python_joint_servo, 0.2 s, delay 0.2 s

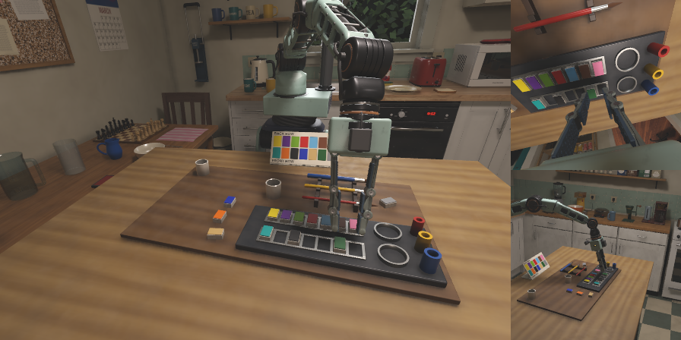R joints -20 64 3 47 -11 51 22, 753 257 79, 33 2 -94, -8 100 -1, 32. Torso joints 434. Base. Camera 1168 230 383, -84 -30 -45, -32 95 -4
arm.servo_j([-0.358, 1.119, 0.055, 0.814, -0.194, 0.893, 0.387])
arm.gripper.move(0.032)
torso.move(0.434)
base.move(0.000, 0.000, 0.000)

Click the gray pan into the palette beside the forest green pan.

arm.servo_j([-0.384, 0.914, 0.132, 1.204, -0.212, 0.739, 0.249])
arm.gripper.move(0.039)
